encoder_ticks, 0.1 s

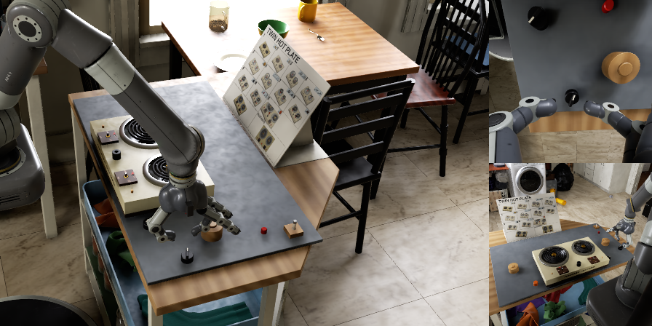R joints 57 26 20 115 -23 46 -37, 435 -316 936, 4 0 -100, 99 -12 4, 38, tips 0 -32 158, 30 125 157, 0 30 160, -30 124 157. Torso joints 763. Base. Camera -41 -1405 2050, 40 70 -59, 89 -45 8
2702,2339,2271,3355,1787,2573,1632,38,0,-32,158,30,125,157,0,30,160,-30,124,157,763,0,0,2048

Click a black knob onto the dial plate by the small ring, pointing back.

2686,2369,2243,3336,1788,2551,1693,38,0,-32,158,30,125,157,0,30,160,-30,125,157,763,0,0,2048
